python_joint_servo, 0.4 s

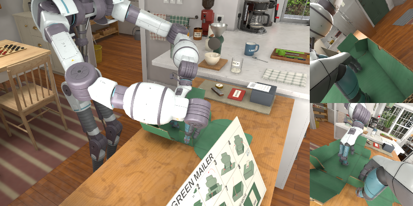R joints 76 33 -66 50 106 -85 -72, 777 -247 54, -21 1 -98, 5 100 0, 28, tips 22 33 154, 30 80 155, 6 82 154. L joints 75 26 -83 89 80 -47 -39, 667 -107 24, 20 -3 -98, 5 100 -2, 89, tips 22 -3 153, 30 -113 155, 6 -113 154. Torso joints 552. Base. Camera 1046 -1024 725, -42 74 -52, 88 48 -2
right.servo_j([1.326, 0.569, -1.144, 0.878, 1.853, -1.479, -1.265])
right.gripper.move(0.028)
right.move_thumb(0.022, 0.033, 0.154)
right.move_index(0.030, 0.080, 0.155)
right.move_middle(0.006, 0.082, 0.154)
left.servo_j([1.310, 0.453, -1.454, 1.559, 1.399, -0.823, -0.682])
left.gripper.move(0.089)
left.move_thumb(0.022, -0.003, 0.153)
left.move_index(0.030, -0.113, 0.155)
left.move_middle(0.006, -0.113, 0.154)
torso.move(0.552)
base.move(0.000, 0.000, 0.000)

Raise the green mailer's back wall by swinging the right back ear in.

right.servo_j([1.331, 0.567, -1.144, 0.874, 1.853, -1.481, -1.266])
right.gripper.move(0.013)
right.move_thumb(0.022, 0.041, 0.154)
right.move_index(0.030, 0.071, 0.155)
right.move_middle(0.006, 0.074, 0.154)
left.servo_j([1.310, 0.446, -1.465, 1.548, 1.390, -0.829, -0.689])
left.gripper.move(0.091)
left.move_thumb(0.023, -0.003, 0.153)
left.move_index(0.033, -0.116, 0.154)
torso.move(0.551)
